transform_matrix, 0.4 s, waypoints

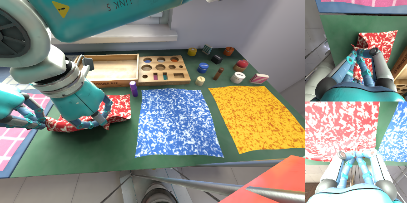R 302 58 857, -2 -1 -100, -88 -47 2, 0, tips 0 -7 123, 9 0 118, 0 6 123, -11 0 123. L 345 203 863, -1 0 -100, 89 45 -1, 3, tips 0 11 120, 4 0 127, 0 -6 128, -2 0 124. Base. Head -22 55. Camera 143 -27 1104, 53 -21 -82, -37 -93 0
right matrix: 0.466 -0.884 -0.016 0.302 -0.885 -0.466 -0.011 0.058 0.002 0.020 -1.000 0.857; gripper: 0.000; thumb: 0.000 -0.007 0.123; index: 0.009 0.000 0.118; middle: 0.000 0.006 0.123; ring: -0.011 0.000 0.123
left matrix: -0.454 0.891 -0.010 0.345 0.891 0.454 0.005 0.203 0.009 -0.007 -1.000 0.863; gripper: 0.003; thumb: 0.000 0.011 0.120; index: 0.004 0.000 0.127; middle: 0.000 -0.006 0.128; ring: -0.002 0.000 0.124
base: 0.000 0.000 0.000
head: -0.384 0.961

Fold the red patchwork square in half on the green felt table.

right matrix: 0.467 -0.884 -0.015 0.322 -0.884 -0.467 -0.012 0.051 0.003 0.019 -1.000 0.861; thumb: 0.000 0.026 0.092; index: -0.022 0.000 0.087; middle: 0.000 -0.036 0.073; ring: 0.030 0.000 0.078
left matrix: -0.454 0.891 0.002 0.362 0.891 0.454 0.008 0.198 0.006 0.005 -1.000 0.864; gripper: 0.000; thumb: 0.000 -0.016 0.097; index: -0.049 0.000 0.066; middle: 0.000 0.048 0.066; ring: 0.039 0.000 0.071
head: -0.385 0.958
